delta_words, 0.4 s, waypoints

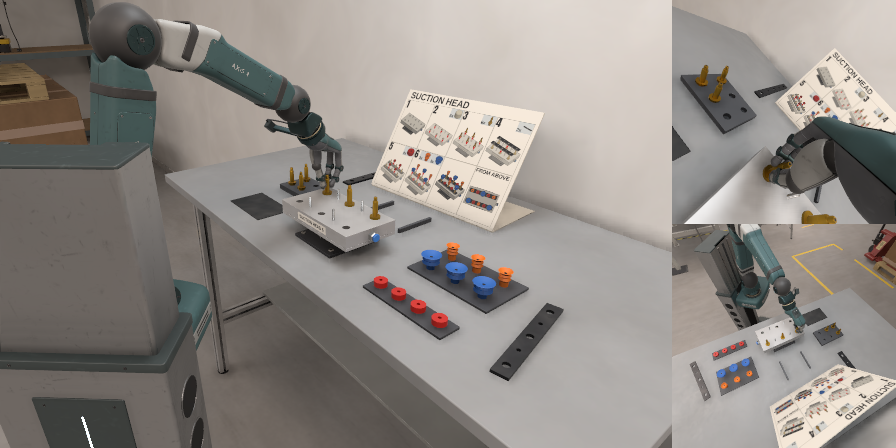R -26 405 1094, 0 100 0, 68 0 73, 3, tips 15 37 125, 24 54 125, 6 56 126. Base. Camera 511, 0 43 90, 100 1 0

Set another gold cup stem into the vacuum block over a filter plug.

R right 0 tipaway 0 open 14t500491500i501509500m500509500 B500500500
